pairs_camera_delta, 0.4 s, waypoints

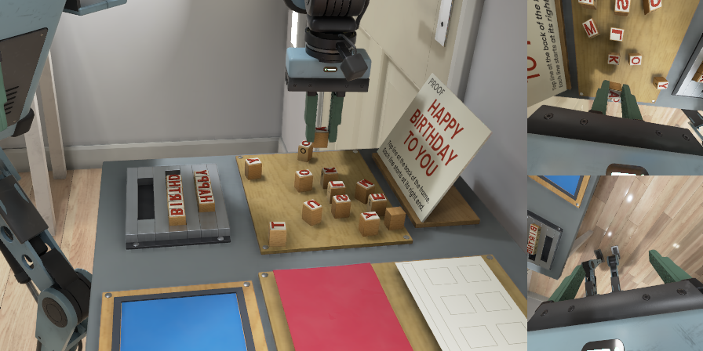R -312 -36 632, -4 86 50, -59 39 -71, 110. L 84 -63 952, -4 86 51, -100 0 -7, 21. Base. Camera 493, 4 -86 -51

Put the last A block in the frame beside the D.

L: position x=-47 y=-1 z=-11 rotation rx=-1.4 ry=+33.7 rz=+19.6 grip=-21 | base forward=+0 left=+0 turn_left=+0.0
